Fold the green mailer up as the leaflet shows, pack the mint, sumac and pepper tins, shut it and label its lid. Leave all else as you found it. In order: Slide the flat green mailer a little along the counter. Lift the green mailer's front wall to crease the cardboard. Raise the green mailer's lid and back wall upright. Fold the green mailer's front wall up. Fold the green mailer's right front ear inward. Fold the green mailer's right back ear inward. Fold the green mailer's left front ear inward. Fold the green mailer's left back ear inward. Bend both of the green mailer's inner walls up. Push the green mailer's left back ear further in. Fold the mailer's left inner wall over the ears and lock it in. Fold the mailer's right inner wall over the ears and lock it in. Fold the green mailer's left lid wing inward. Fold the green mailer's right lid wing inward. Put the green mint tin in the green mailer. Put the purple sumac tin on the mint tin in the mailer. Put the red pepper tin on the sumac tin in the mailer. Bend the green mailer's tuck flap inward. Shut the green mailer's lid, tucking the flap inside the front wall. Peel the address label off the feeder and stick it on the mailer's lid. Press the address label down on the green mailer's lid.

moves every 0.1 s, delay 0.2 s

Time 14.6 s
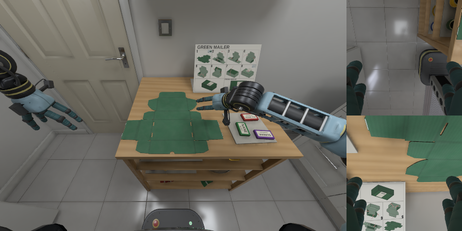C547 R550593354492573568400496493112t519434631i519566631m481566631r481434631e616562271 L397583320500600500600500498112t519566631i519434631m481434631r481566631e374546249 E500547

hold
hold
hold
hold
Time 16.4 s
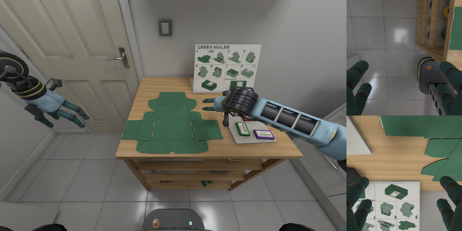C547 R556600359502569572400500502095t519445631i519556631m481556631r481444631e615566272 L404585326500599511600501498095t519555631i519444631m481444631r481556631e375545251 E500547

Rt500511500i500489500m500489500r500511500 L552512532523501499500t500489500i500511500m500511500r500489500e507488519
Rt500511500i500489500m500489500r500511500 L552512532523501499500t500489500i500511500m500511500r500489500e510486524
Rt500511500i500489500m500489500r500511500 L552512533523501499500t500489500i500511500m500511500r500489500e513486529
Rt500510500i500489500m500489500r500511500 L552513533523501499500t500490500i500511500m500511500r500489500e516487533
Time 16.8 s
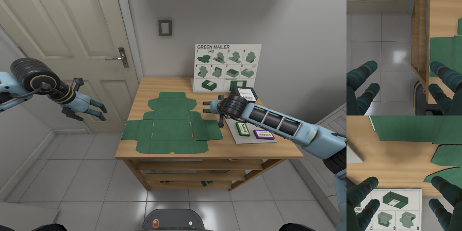C547 R556608365502569572400501502069t519458631i519544632m481544632r481456631e612569274 L421589337499594535600501499069t519542631i519456631m481456631r481544631e376542255 E500547

R500500499t500505500i500495500m500495500r500505500 L552513533523501499500t500495500i500505500m500505500r500495500e519489537
Rt500504500i500495500m500495500r500505500 L551514533523501499500t500496500i500505500m500505500r500495500e523492540
Rt500503499i500496499m500496499r500504499 L544519533520501498500t500496499i500505499m500505499r500495499e525499541
Rt500508498i500488497m500488497r500512497 L534526534516501498500t500492498i500512497m500512497r500488497e524504538
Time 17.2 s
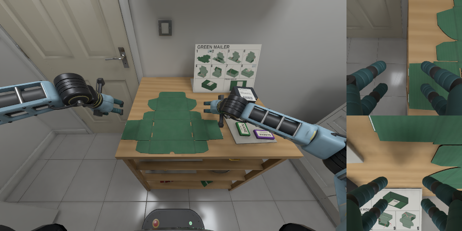C547 R556609365502569572400501502046t519470631i519532632m481532632r481468632e612569274 L437593348499583556600502499046t519530631i519468632m481468632r481532632e381537266 E500547

Rt500500499i500498500m500498500r500502500 L521535535t500500499i500502500m500502500r500498500
Rt500498500 L511540535t500502500
Ri500503501m500503501r500497501 L504531525t500504501
L501518513502501500500
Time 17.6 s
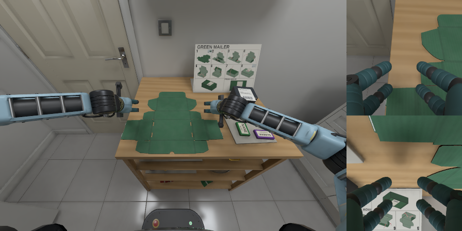C547 R556609365502569572400501502033t519475630i519525630m481525630r481475630e612569274 L449600360500571570600500499033t519524630i519476630m481476630r481524630e390537279 E500547

Li500499500m500499500r500501500
L500501500
hold
hold
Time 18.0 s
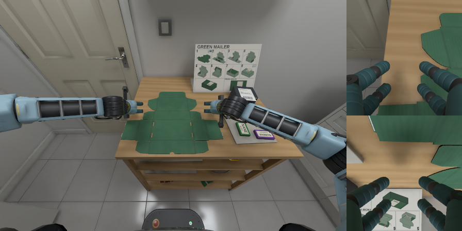C547 R556609364502569572400501502039t519472631i519528631m481528631r481472631e612569273 L450608366501570572600500498040t519528631i519472631m481472631r481528631e393540283 E500547

R499505499 L499505499
R497511498500500501500 L497511497
R496515497 L496515496
R496516496 L496517496
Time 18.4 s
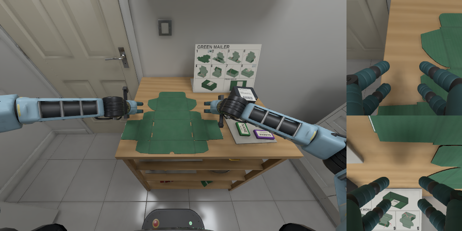C547 R556609365502569572400501502039t519472631i519528631m481528631r481472631e612569274 L450609366501569572600500498040t519528631i519472631m481472631r481528631e393541284 E500547

R496516496 L496517496
R497517496e497504502 L496517496
R498515497 L497515497
R498512498 L498512498e498513500
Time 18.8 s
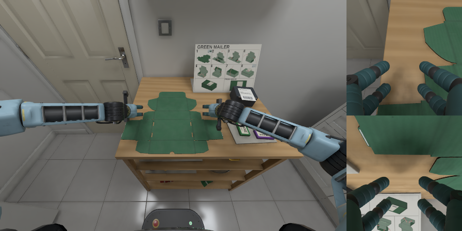C547 R555614364501569572400500502039t519472631i519528631m481528631r481472631e612572274 L449614366501569572600500498040t519528631i519472631m481472631r481528631e393543284 E500547

R499509498499500500500 L499509497e500511501
R500507496 L499507496
R500504493 L499504493
R500502490 L499504489
